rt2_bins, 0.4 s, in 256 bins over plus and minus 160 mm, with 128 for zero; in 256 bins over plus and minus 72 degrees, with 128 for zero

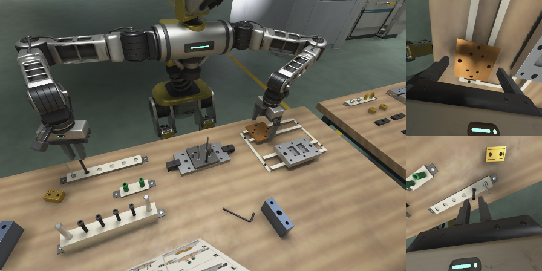R 292 -475 103, 0 0 -100, -28 -96 0, 20. L 338 206 49, 0 0 -100, 100 -3 0, 110. Base. Camera 813 -338 627, -62 35 -70, 42 90 8

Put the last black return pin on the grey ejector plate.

0 128 129 113 128 128 128 209 128 128 128 128 128 128 0 128 128 128
